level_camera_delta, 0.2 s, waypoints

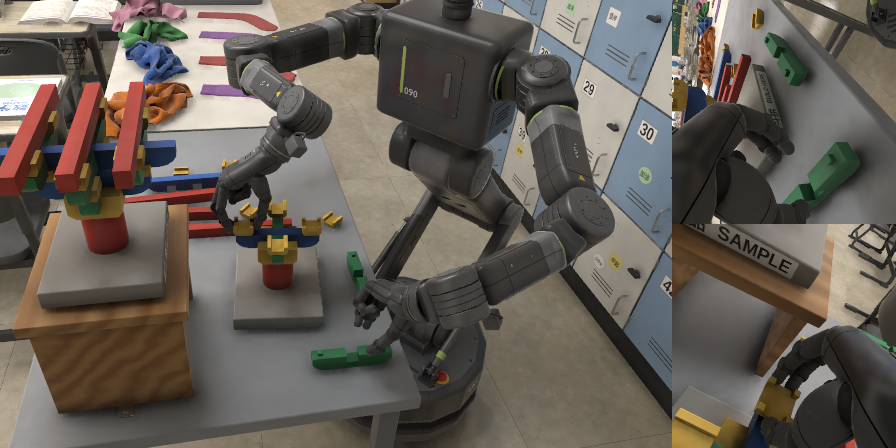R -130 608 805, 1 98 -20, -99 -2 -11, 29, tips 15 24 124, 24 68 125, 6 68 125, -10 43 56, -22 41 51. L 92 706 648, -49 87 -9, 18 0 -98, 43, tips 15 -18 124, 24 -76 125, 6 -76 125, -10 -40 66, -21 -39 60. Base. Camera 1571, 3 60 80, 100 -5 0

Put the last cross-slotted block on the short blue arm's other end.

R500494500500500500485t501514497i499493499m500493499r500500500l501499500 L500500500500499500499t500500500i500500501m500500500r499499500l500500500 B500500500
